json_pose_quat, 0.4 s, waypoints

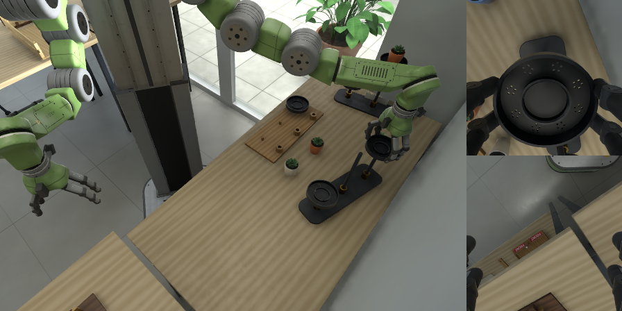R 387 -246 241, 0 0 -100, 0 100 0, 126, tips 18 -74 147, 18 74 147, -18 74 147, -18 -74 147. L 390 701 188, 0 0 -100, 100 8 0, 85, tips 19 52 148, 18 -49 147, -18 -49 147, -18 52 146. Base. Camera 879 108 930, -60 13 -79, 23 97 -2
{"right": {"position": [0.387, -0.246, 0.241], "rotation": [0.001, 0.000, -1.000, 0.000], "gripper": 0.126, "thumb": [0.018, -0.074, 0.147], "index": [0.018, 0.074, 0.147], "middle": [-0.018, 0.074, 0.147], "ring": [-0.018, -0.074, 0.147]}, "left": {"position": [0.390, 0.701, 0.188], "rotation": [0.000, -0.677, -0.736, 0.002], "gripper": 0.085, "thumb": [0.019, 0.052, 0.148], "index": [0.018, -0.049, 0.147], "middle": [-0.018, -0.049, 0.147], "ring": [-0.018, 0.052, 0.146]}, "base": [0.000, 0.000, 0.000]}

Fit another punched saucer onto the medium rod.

{"right": {"position": [0.386, -0.247, 0.241], "rotation": [0.000, 0.000, -1.000, 0.000]}, "left": {"position": [0.390, 0.701, 0.174], "rotation": [0.000, -0.678, -0.735, 0.002], "gripper": 0.070, "thumb": [0.019, 0.038, 0.148], "index": [0.018, -0.023, 0.145], "middle": [-0.018, -0.024, 0.145], "ring": [-0.018, 0.021, 0.144]}}
